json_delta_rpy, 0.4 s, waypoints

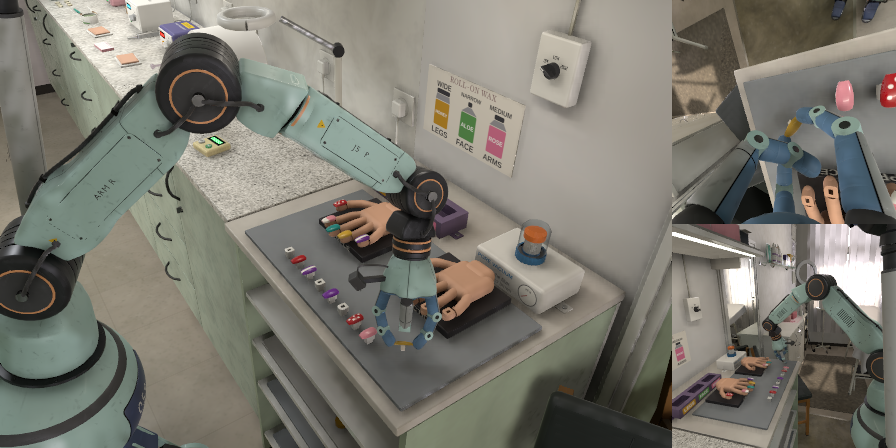R 507 -99 935, -11 -33 -94, 33 88 -35, 36, tips 0 28 102, 22 12 147, -22 13 147. Base. Camera 287 -707 1619, 15 80 -58, 98 -18 -1

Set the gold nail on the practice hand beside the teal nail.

{"arm": {"position": {"x": -8.2, "y": 12.8, "z": 14.3}, "rotation": {"roll": 4.0, "pitch": -2.3, "yaw": -11.5}, "grip": 0.15, "thumb": {"thumb_x": 0.0, "thumb_y": -0.1, "thumb_z": 0.1}, "index": {"index_x": -6.1, "index_y": -1.3, "index_z": -1.4}, "middle": {"middle_x": 6.8, "middle_y": -1.4, "middle_z": -2.1}}, "base": {"forward": -0.1, "left": -0.1, "turn_left": 0.0}}
